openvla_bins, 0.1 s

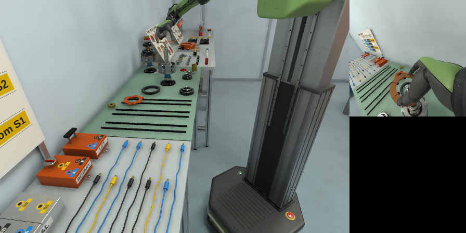R -57 -451 1219, 19 95 -25, -97 15 -17, 52, tips 16 2 125, 14 92 125, 6 45 63, -10 43 56. Base. Camera 1303, -4 -86 -51

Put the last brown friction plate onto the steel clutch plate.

129 141 135 133 132 132 97 128 128 128 128 128 128 128 128 128 128 128 128 128 128 128
